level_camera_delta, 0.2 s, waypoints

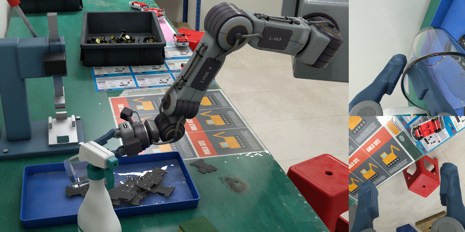R 28 352 1614, 0 100 0, 17 0 99, 72. L -163 590 957, -93 19 -31, 18 98 6, 2. Base. Camera 713, 1 46 89, 100 -3 0

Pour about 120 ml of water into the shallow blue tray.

R500500500 L489490497507500480498 B500500500
